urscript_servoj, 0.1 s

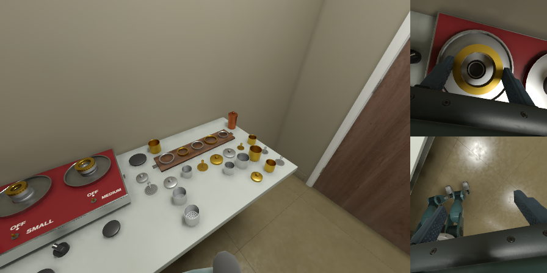R joints 132 77 -101 106 -72 115 -148, 358 -400 384, 0 0 -100, 0 -100 0, 110. L joints 71 104 -100 61 -66 41 -10, 246 818 127, 36 30 -88, 65 -76 0, 79. Torso joints 476. Base. Camera 116 10 568, 79 8 -60, 11 -99 0
servoj([2.2980, 1.3415, -1.7698, 1.8438, -1.2584, 2.0119, -2.5832]) # right
rq_move(0) # right
servoj([1.2374, 1.8154, -1.7385, 1.0580, -1.1534, 0.7072, -0.1793]) # left
rq_move(72) # left
set_torso([0.476])
set_base([0.000, 0.000, 0.0000])

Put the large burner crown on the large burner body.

servoj([2.2980, 1.3428, -1.7699, 1.8438, -1.2589, 2.0119, -2.5843]) # right
servoj([1.2368, 1.8162, -1.7412, 1.0600, -1.1516, 0.7023, -0.1794]) # left
rq_move(97) # left
